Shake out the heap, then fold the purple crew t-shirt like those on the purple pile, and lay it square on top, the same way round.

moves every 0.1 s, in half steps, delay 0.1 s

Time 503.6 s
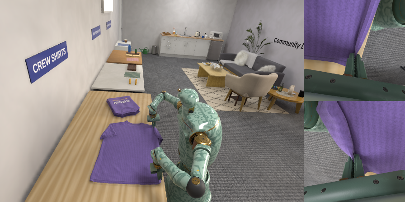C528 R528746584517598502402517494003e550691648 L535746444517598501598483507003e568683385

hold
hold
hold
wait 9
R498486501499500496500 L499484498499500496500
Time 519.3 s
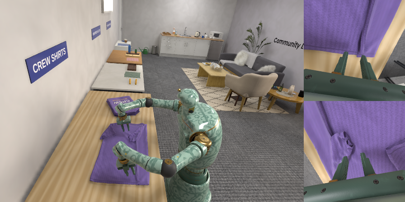C528 R466732549522598502403522494032e510685593 L486734441529596502595471507032e536678407

R456482549498500518500 L427478505498500524500
R454480553498500518505 L422476504498500524505
R455482550500500517500 L423474506498502524500
R455484547499500516503 L427476505498500524503
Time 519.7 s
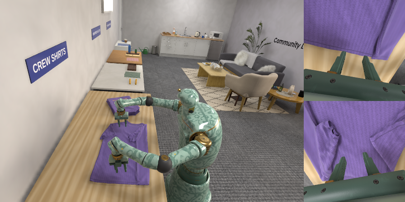C528 R457729559510600501401510494043e511684598 L470730442514599501599486507043e531678413

R465484540498500514500 L440480502498500521500
R472486533499500513500 L452484502499500516500
R484492519 L472490503500500510500
hold
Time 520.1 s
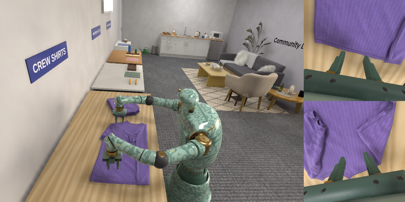C528 R450726567501600500400501493046e512684601 L458726443501600500600499507046e527677419

hold
hold
hold
hold
hold
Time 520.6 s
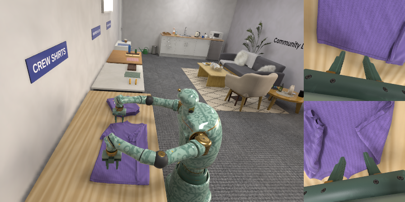C528 R450726568500600500400500493046e512684602 L458726443500600500600500507046e527677420

B502500500
B504501500
B507501500
B509501500
B511501500
